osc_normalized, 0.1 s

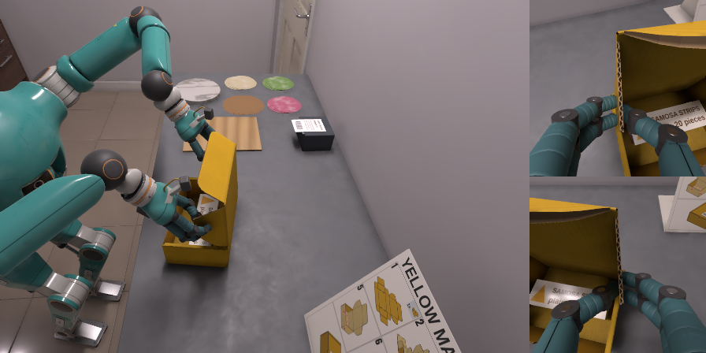R 618 -141 968, 62 18 -76, 30 -96 1, 0, tips 0 -4 144, 12 10 147, -12 10 144. L 606 86 965, 63 -12 -77, -19 -98 -1, 0, tips 0 8 145, 12 -7 146, -12 -5 144. Base. Camera 758 -554 1537, -2 72 -69, 99 11 8

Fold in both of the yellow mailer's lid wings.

[-0.023, 0.026, -0.016, 0.018, -0.038, -0.098, 1.00, 0.000, 0.000, 0.000, 0.000, 0.000, 0.000, 0.000, 0.000, 0.000, -0.022, -0.025, -0.020, -0.022, -0.038, 0.077, 1.00, 0.000, 0.000, 0.000, 0.000, 0.000, 0.000, 0.000, 0.000, 0.000, 0.000, 0.000, 0.000]
